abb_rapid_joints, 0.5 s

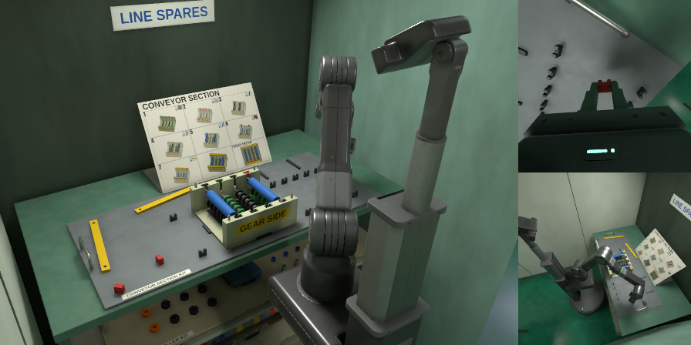R joints 33 47 72 1 63 19, 500 -365 89, -1 2 -100, -79 -61 0, 23. Torso joints 479. Base. Camera -639 606 873, 76 -42 -49, -48 -88 1
MoveAbsJ [33.3,46.8,71.7,0.6,62.8,18.8], vmax, fine, tool0;
g_MoveTo 22.7;
Set_torso [478.7];
Set_base [0.0,0.0,0.0];

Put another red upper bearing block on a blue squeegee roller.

MoveAbsJ [25.5,34.6,84.5,0.8,67.0,6.8], vmax, fine, tool0;
g_MoveTo 0.0;
